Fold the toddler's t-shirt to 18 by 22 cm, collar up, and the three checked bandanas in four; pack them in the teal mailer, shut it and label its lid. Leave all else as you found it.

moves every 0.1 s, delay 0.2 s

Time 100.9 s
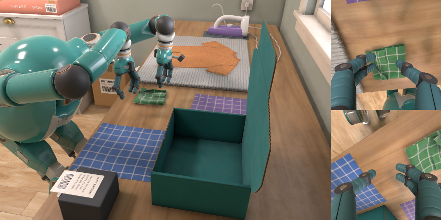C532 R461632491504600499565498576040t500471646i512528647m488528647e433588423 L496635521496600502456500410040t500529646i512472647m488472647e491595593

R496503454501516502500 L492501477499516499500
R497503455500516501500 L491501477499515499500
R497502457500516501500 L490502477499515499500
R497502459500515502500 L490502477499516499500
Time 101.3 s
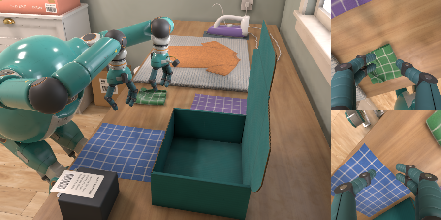C532 R459633471502600500582498558040t500471646i512528647m488528647e422590407 L492636512498600501436500423040t500529646i512472647m488472647e493596584

R498503461500515502500 L491501476499516499500
R499503464500515501500e477500483 L491501477499516499500
R499503466500514500500 L490502478500516500500e500495479
R499503468500513500500 L490503478500517500500e499491479
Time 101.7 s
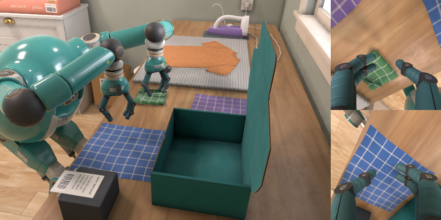C532 R458634454500600500593500538040t500471646i512528647m488528647e411591398 L488636501500600500420500440040t500529646i512472647m488472647e495597574

R499504469499512500500 L490503477500517500500e499495478
R500503470499512500500 L489503477499516500500e499498477
R500503472499512500500 L489503477500516500500e499501475
R500503473500512500500 L489502476500517500500
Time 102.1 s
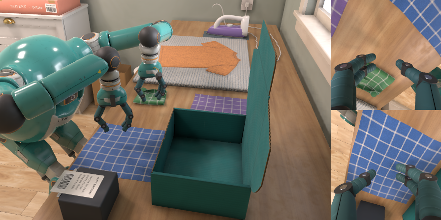C532 R458636441500600500598500519040t500471646i512528647m488528647e402593392 L483638492500600501407500462040t500529646i512472647m488472647e494594564

R500505473500512500500 L488505476499517500500
R501505473500512500500 L487506476499516500500
R501506474499512500500 L487506476500516500500
R500507474499512500500 L487507475500516500500
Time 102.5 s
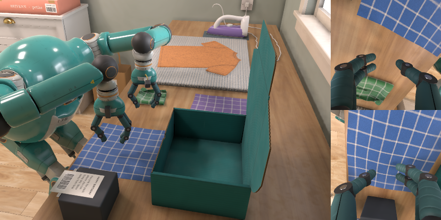C532 R458637429500600501600500501040t500471646i512528647m488528647e396594389 L478640481500600500401500487040t500529646i512472647m488472647e493596553

R499508475500512500500 L487508475500516500500
R499510475500511500500 L487511475499516500500
R499517477499508498500 L488517476499514498500
R499524482499505497500e485503495 L489523480499511497500
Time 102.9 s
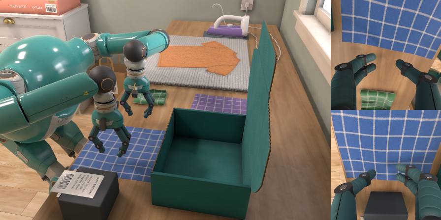C532 R458641418500600500599500483040t500471646i512528647m488528647e391596387 L472643470500600500401500511040t500529646i512472647m488472647e491598542

R498523490499503498500e489504496 L493523488500507498500
R499518498500501499500e497506498 L498519496
R500511501e499504499 L501511500
hold
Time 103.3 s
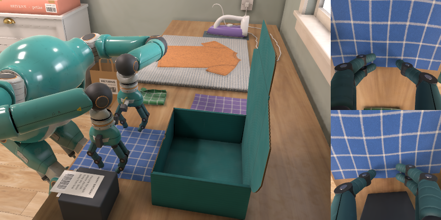C532 R457650412503600499598497478040t500471646i512528647m488528647e386598385 L469653464503600500403503523040t500529646i512472647m488472647e489603536

hold
hold
Rt500505500i500495500m500494500 Lt500495500i500506500m500505500
R501502500
Ri500495500m500494500 Li500506500m500505500
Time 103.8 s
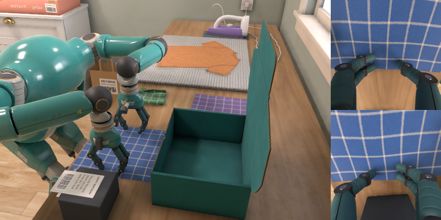C532 R457651413503600500598497478038t500472645i512527647m488527647e386598385 L469653464503600500403502523039t500528645i512473647m488473647e489603536

Rt500505500i500495500m500494499 Lt500495500i500506500m500505500
Ri500495500m500494499 Li500506500m500505500
Rt500504500i500495500m500494500 Lt500496500i500506499m500505500
Rt500504500i500495500 Lt500496500i500506499m500505500
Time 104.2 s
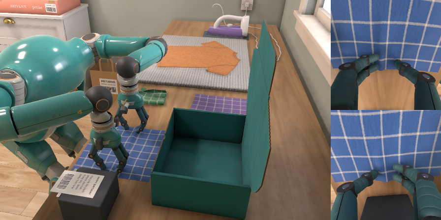C532 R457651413503600500598497478026t500478645i512521647m488520646e386598385 L469653464503600500403503523026t500523645i512480647m488479647e489603536

Rt500504500i500495500m500496500 Lt500496500i500506500m500505500
Rt500504500i500495500m500495500 Lt500496500m500505500
Rt500504500i500495500m500495500 Lt500496500i500505500m500505500
Rt500504501i500495500m500495500 Lt500496501i500505500m500505500
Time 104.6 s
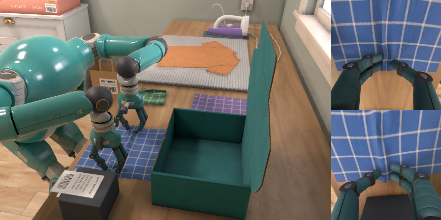C532 R457651413503600500598497478016t500482645i512515647m488515647e386598385 L469653464503600500403503523016t500519645i512486647m488485646e489603536

Rt500504501i500495500m500495500 Li500505500m500505500
Rt500504500i500495500m500495500 Lt500496500i500505500m500505500
Rt500505500i500495500m500495500 Lt500495500i500505500m500505500
Rt500505500i500495500m500495500 Li500505500m500505500
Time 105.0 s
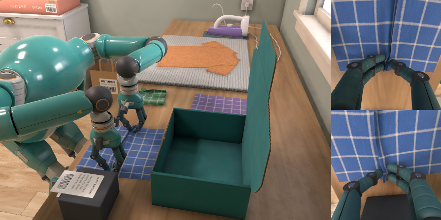C532 R457651413503600500598497478005t500487645i512510647m488509647e386598385 L469653465503600500403503523006t500514645i512491647m488490647e489603536

Rt500504500i500495500m500495500 Lt500496500i500505500m500505500
Rt500504500i500494500m500495500 Lt500496500i500505500m500505500
Rt500505500i500494500m500494500 Lt500499500i500505500m500506500
Rt500502499i500498499m500498499 Li500502499m500502499
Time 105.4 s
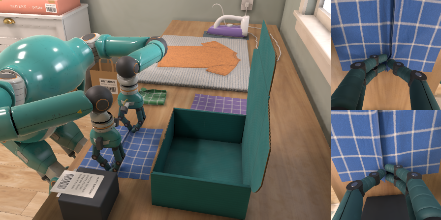C532 R458651413503600500598497478000t500490646i512505647m488505647e386598385 L469653464503600500403503523000t500511646i512496647m488494647e489603536

Rt500514493i500488494m500488494 Lt500487494i500511495m500511495
Rt500526486i500479489m500479489 Lt500475487i500519490m500519490
Rt500532480i500474485m500474485 Lt500468481i500525485m500525486
Rt500531480 Lm500524486
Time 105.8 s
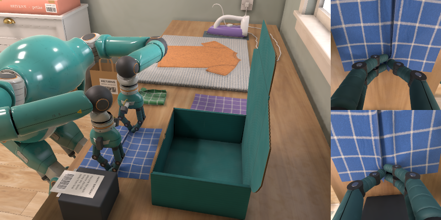C532 R458651413503600500598497478000t500492646i512502647m488504647e386598385 L469653464503600500403503523000t500511645i512497647m488496647e489603536

hold
hold
L501503501
R500502500
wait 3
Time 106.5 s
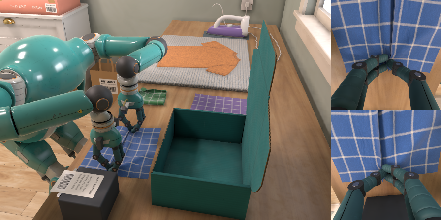C532 R458651413503600500598497478000t500493645i512501646m488503647e387598385 L469653464503600499403503523000t500510645i512497647m488497647e489603536

L501502500
hold
Lt500470481
R500502500
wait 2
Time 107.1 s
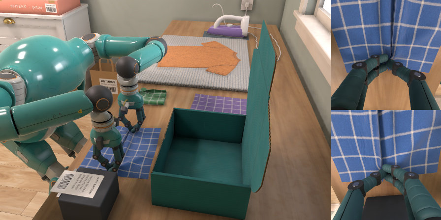C532 R458651413503600500598497478000t500493645i512501646m488503647e387598385 L469653464503600499403503522000t500510645i512497647m488497646e489603536

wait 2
R500498500 L501498501
R501493500500500501500 L501493501
R501486499 L501485501500500501500
R502479500500500501500 L502480501500500502500
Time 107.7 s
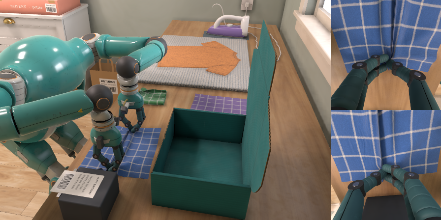C532 R458649413503600500598497478000t500493645i512501646m488503647e387598385 L469652464503600500403503522000t500509645i512498647m488497646e489602535

R503476500500500502500 L503477501
R504476499 L504476500501500502500
R505476498500500501500 L505475500e496483498
R506476498e503496502 L506476499e495479500
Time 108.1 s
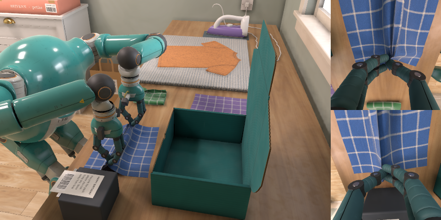C532 R459640413501600500598499478000t500493645i512501646m488503647e390595387 L471642464500600500403500522000t500509645i512498647m488497646e488598535

R508476498e510491506 L508476499e495477502
R510477498e512490507 L510477499e494480499
R512478497e512491507 L511477498
R513480497 L512479498e494485499
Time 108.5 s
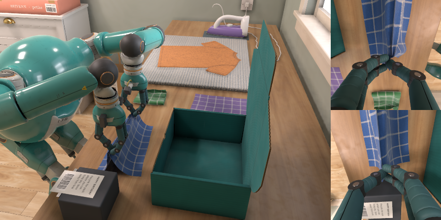C532 R462629413500600500598500478000t500493645i512501646m488503647e394591389 L474632463500600500402500522000t500509645i512498647m488497646e486589535

R513481496 L513481497e493483500
R512484496 L513484498e494487498
R511488497 L511487498
R508493498e508493506 L508492499
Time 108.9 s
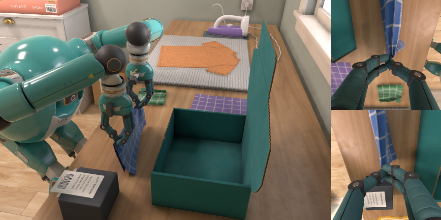C532 R468621411500600500598500478000t500493645i512501646m488503647e400588392 L479623462500600500402500522000t500509645i512498647m488497646e483583534

R505496499 L505496499
hold
hold
hold
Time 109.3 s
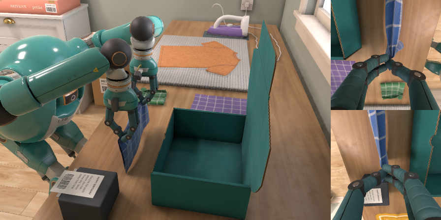C532 R470619411500600500598500478000t500493645i512501646m488503647e402587394 L482621461500600500402500522000t500509645i512498647m488497646e482582534

hold
hold
hold
hold
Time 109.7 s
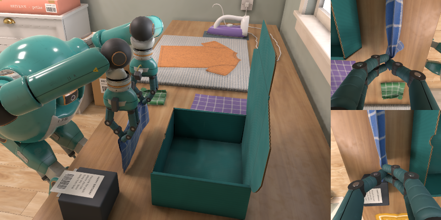C532 R470619411500600500598500478000t500493645i512501646m488503647e402587394 L481621461500600500402500522000t500509645i512498647m488497646e482582534

R498503499 L498503502
R495507499 L496507502
R492511500 L493511503
R489514500 L490514504
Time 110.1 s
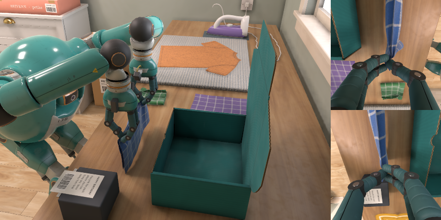C532 R469620411500600500598500478000t500493645i512501646m488503647e401587393 L481622462500600500403500522000t500509645i512498647m488497646e483582534

R486516502 L488515505
R483516502 L485516505
R482515502 L483515505
R481515503 L483515505
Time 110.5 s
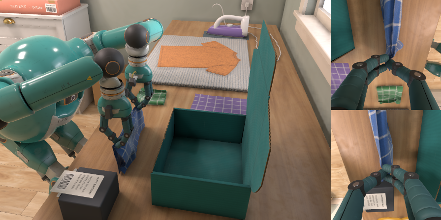C532 R464626412501600500598499478000t500493645i512501646m488503647e395590390 L475629463500600500403500522000t500509645i512498647m488497646e485585536

R481515503 L483515505
R481514503 L482515505
R481515503 L482514505500500499500
R482515503500500499500 L483515505
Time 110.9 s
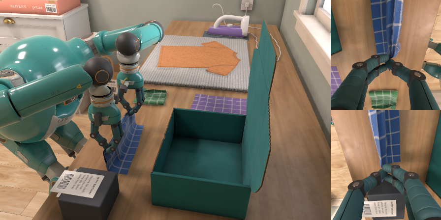C532 R456633414501600500598499478000t500493645i512501646m488503647e388592387 L468635465500600500403500522000t500509645i512498647m488497646e486587537

R482515503500500498500 L484516505500500498500e500501499
R482516503500500498500 L483516505500500498500
R482516503499500498500 L483515505500500498500
R483516503499500498500 L484517505500500498500
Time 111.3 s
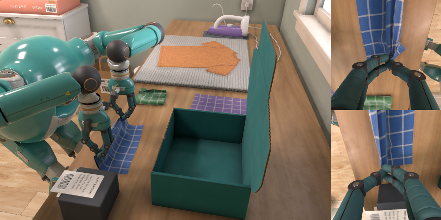C532 R449639415503600500598497478000t500493645i512501646m488503647e380593385 L460641466503600500403503522000t500509645i512498647m488497646e486588536

R484515502 L485516504500500498500
R485513502500500499500 L485514504500500498500
R488510502500500498500 L488511503
R491508501 L492508503500500499500
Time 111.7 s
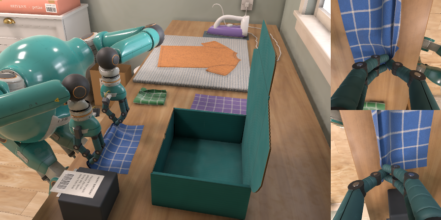C532 R442646417506600499597494478000t500493645i512501646m488503647e372594383 L454648468506600499403506522000t500509645i512498647m488497646e486590535

L496504502
L499502501
hold
R499500499
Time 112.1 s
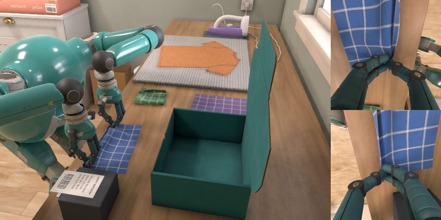C532 R440648417507600499597493478000t500493645i512501646m488503647e370595383 L452650468507600499403507522000t500509645i512498647m488497646e486591534

Rt500529481i500478486m500476486 L500500501t500471482i500523486m500523487
R497500500t500518488i500489492m500487491 L498500501t500481489i500512492m500512492
R495500500t500496498i500510499m500508499 L495500502t500502497i500491498m500492498
R492500501500500501500t500479500i500522500m500522500 L492500503500500501500t500518500i500479500m500478500
R490500501500500502500t500476502i500526502m500526501 L491499503t500522502i500474501m500475501
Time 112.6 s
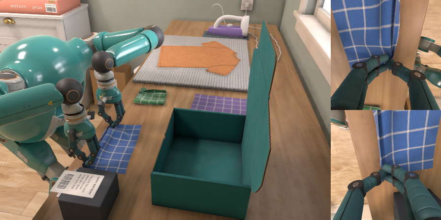C532 R439648418507600499597493478000t500493644i512502645m488504646e369594383 L451650469507600499403507522000t500509644i512496646m488495646e486591534

R490497502500500503500t500480502i500522501m500520501 L490497502500500502500
R490494502500500503500t500492500i500511500m500509500 L490494502501500503500t500508501i500490501m500491501
R493491502501499502500t500498500i500503500 L492491501501499503500t500501500i500497500m500498500
R496490501501497502500t500501500 L496489500500497502500
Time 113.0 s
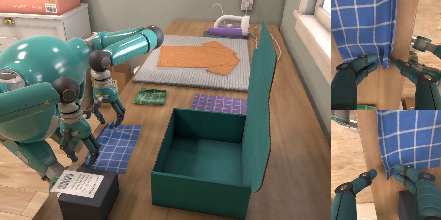C532 R435646418503600499598496478041t500470646i512528646m488528647e367594383 L446649470504600500403504522041t500530646i512472647m488472647e485590533

R498489501500495502500 L499489500500495502500
R500489501500493501500e502493502 L502489500500493501500
R501489501500492501500e502494501 L503489500500492501500
R500488501500493501500 L505488500500493501500
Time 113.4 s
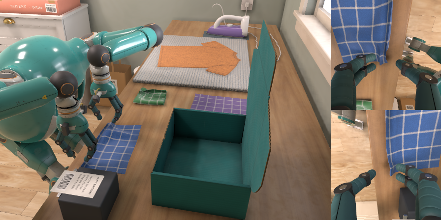C532 R433642419501600500599499485040t500471645i512528647m488528646e367592384 L446644470501600500401501515040t500529646i512472647m488472647e485588534

R500490502500493501500 L507489499500493500500
R501490502500494500500 L508490499501493500500
R500492501500495500500 L508492499501495501500
R500494501500496500500 L506494499500497501500
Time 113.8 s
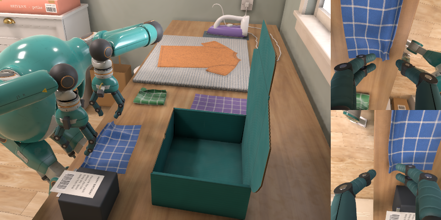C532 R434637419500600500600500496040t500471645i512528647m488528646e368591384 L448639470500600500400500504040t500529646i512472647m488472647e485586535

L503497500
L501499500
hold
hold
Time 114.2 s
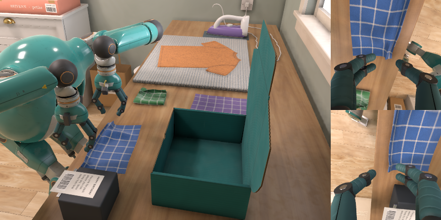C532 R434635420500600500600500499040t500471645i512528647m488528646e369591384 L450638470500600500400500502040t500529646i512472647m488472647e485585536

R499500501500497500500t500502500i500499500m500499500 L504501499500497500500t500497500i500502500m500502500
R498500502500494500500t500506499i500496499m500496499 L508501498500493500500t500494498i500505499m500504499
R498500503500490500500t500502500i500498500m500499500 L512500497501490500500t500497500i500502500m500502500
R498500505500487499500t500499500i500499500m500499500 L515500496501487501500t500501500e500497503
R497500506500485499500i500501501 L518500495501485501500
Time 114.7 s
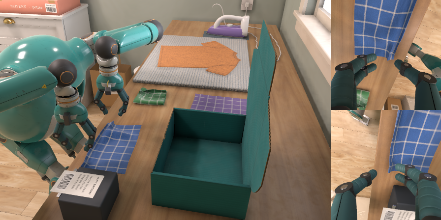C532 R433635420501600500600499508034t500475645i512526646m488526646e369591384 L453638469500600501400500492033t500525645i512475646m488474646e485586536

R497500507499483499500i500501500 L518499494500483501500
R498500507499483499500 L517499493500483501500
R499500508500483499500 L516500493501483501500
R500500508500483499500 L514501493501483501500
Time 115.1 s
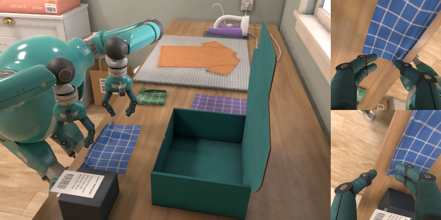C532 R432636423502600499595498532037t500472645i512526647m488526646e369591384 L461638466497600501405498469036t500527645i512474647m488474647e485585537

R500500508499483499500 L512500494501483500500
R500500508499483499500 L510500494501483500500
R501500508500483499500 L507500494501483501500
R501500508500483500500e504496501 L505500493500483501500
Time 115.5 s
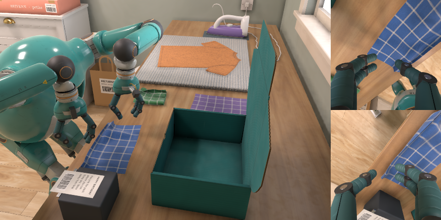C532 R432635427504600499583497555037t500472645i512527646m488526646e370591384 L466638463496600502416498445036t500527645i512474647m488474647e485585535

R501500508499483500500 L503500493500483500500
R502501508499483499500 L501501492501483500500
R504502508500483500500 L500502489501483500500
R505502509500483500500 L500502486501483500500
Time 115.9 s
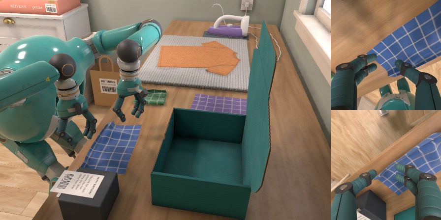C532 R433636430505600499566498575037t500472645i512527646m488526646e372590384 L468638460495600501433498425036t500527645i512474647m488474647e484585533

R505503509499483500500 L499503485501483500500
R505504509499483500500 L498504484501483500500
R506505510499483500500 L498505483501483500500
R507506511499483500500 L497506482501483499500
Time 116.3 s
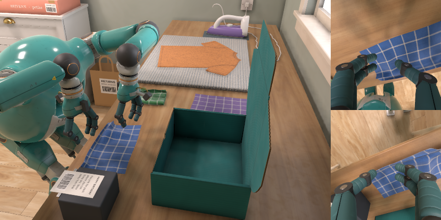C532 R435637434505600499545499589037t500472645i512527646m488526646e377591385 L467639454494600502455499411036t500527645i512474647m488474647e480585527

R507507512500483500500 L496507481501483499500
R508509514501484500500 L495510481501484500500
R509513515501486500500 L494513482502486500500
R508519512502489500500 L493519486502490499500
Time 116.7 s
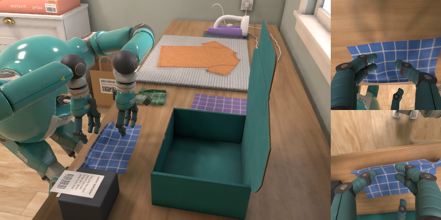C532 R438640440505600500521499598037t500472645i512527646m488526646e384593386 L466642446494600502479501402036t500527645i512474647m488474647e476587520

R506523509502493500500e507506500 L493523491502493499500
R503521505e503505499 L496521496
R501515502501499499500 L499515499
R500508500 L500508500
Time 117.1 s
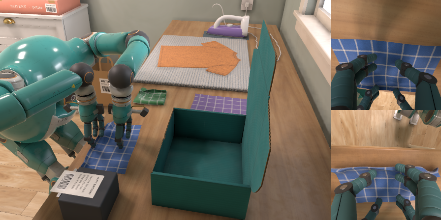C532 R441649444505600502510497599037t500472645i512527646m488526646e389596386 L463651442495600504490504401036t500527645i512474647m488474647e472591514

R500503499500500500500
hold
hold
R500501500 L500502501
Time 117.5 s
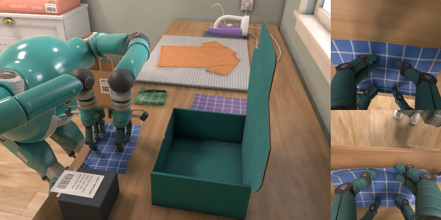C532 R441651444505600503510497600037t500473645i512527646m488526646e389597386 L463653442495600503490503401036t500527645i512474647m488474647e473592514

R500502501 Lt500502501
Li500499500
hold
R500502500t500500501
Lt500502501
Rt500503500i500496500m500497500 Lt500497501i500504500m500504500
Rt500505500m500496500 Lt500496500i500505500m500505500
Ri500496500m500496500 Lt500495500i500505500m500505500
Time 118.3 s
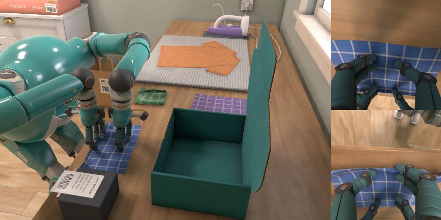C532 R441651444505600502510497600037t500473645i512527646m488526646e389597386 L463653442495600503490503401036t500527645i512473647m488474647e473592514

Rt500505500i500496500m500496500 Lt500494500i500505500m500505500
Rt500505500i500496500m500496500 Li500505500m500505500
Ri500496500m500496500 Lt500495500i500505500m500505500
Rt500504500i500496500m500496500 Lt500495500i500505500m500505500
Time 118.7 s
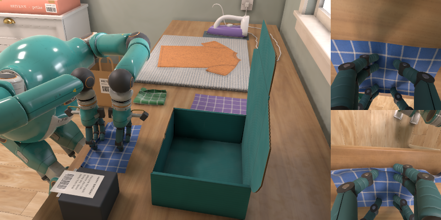C532 R441651444505600502510497600027t500477645i512522646m488522646e389597386 L463653441495600503490502401025t500522645i512479647m488480647e473592514

Rt500504500i500496500m500496500 Lt500495500i500505500m500505500
Rt500504500i500496500m500496500 Lt500495500i500505500m500505500
Rt500504500i500496500m500496500 Lt500495500i500505500m500505500
Rt500504500i500496500m500496500 Lt500495500i500505500m500505500
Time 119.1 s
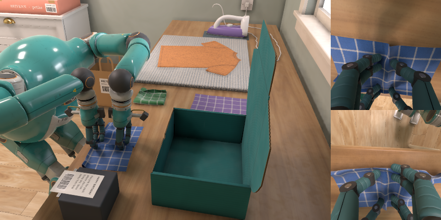C532 R441651444505600502510497600018t500482645i512517646m488517646e389597386 L463653442495600503490503401014t500516645i512484647m488486647e473592514

R500502500t500504500i500496500m500496500 Lt500496500i500505500m500505500
Ri500495500m500496500 Lt500496500i500505500m500505500
Rt500503500i500495500m500496500 Lt500496500i500505500m500505500
Rt500503501i500495500m500496500 Lt500495500i500506500m500506500
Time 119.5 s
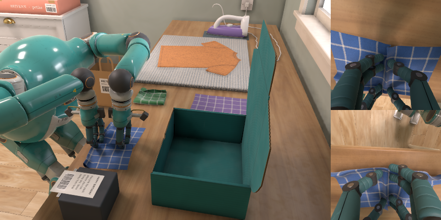C532 R441651444505600502510497600009t500486645i512513646m488513646e389597386 L463653442495600504490503401004t500511645i512489647m488491647e473592514

Rt500503501i500495500m500496500 L500503500500500500500t500495500i500506500m500506500
Rt500504500i500495500m500496500 L500503500t500497500i500506499m500507499
Rt500505500i500495500m500496500 Lt500500499i500507499m500503498
Rt500505500i500495500m500495500 Lt500491496i500507497m500508496
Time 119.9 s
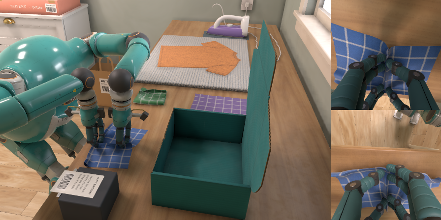C532 R441651444505600502510497600001t500490645i512507647m488508646e389597386 L463652442495600503490503401000t500509646i512493648m488494648e473592514

Rt500505500i500494500m500494500 Lt500480489i500516492m500517491
Rt500500499m500494500 Lt500470482i500523487m500525487
Rt500507497i500494497m500494497 Lt500469480i500524486m500526485
Rt500519490i500485492m500485492
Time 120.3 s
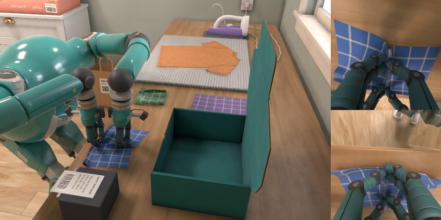C532 R441651444505600503509497600000t500492646i512504648m488507648e389597386 L463652442495600503490503401000t500508645i512496647m488495647e473592514

Rt500530483i500478487m500478487
Rt500532480i500475485m500476486
Ri500475485
hold
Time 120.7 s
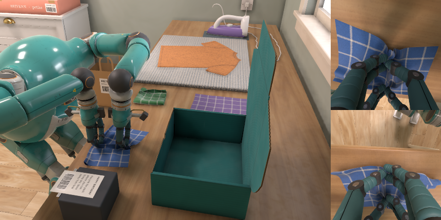C532 R441651444506600503509497600000t500494645i512503647m488504647e389597386 L463653442495600503490503401000t500506645i512496646m488496647e473592514

hold
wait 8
R500502499
hold
hold
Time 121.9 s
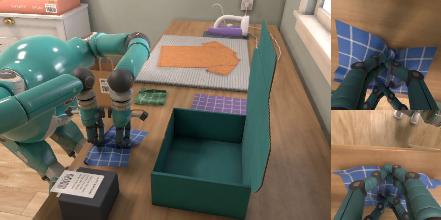C532 R441651444506600503509497600000t500495645i512503647m488504647e389597386 L463653442495600503490503401000t500506645i512496646m488496647e473592514

hold
R499498500 L500498501
R499494500 L500494501
R500488500499500500500 L501488500499500500500e498489502
R500482500498500500500 L501482500e498489502
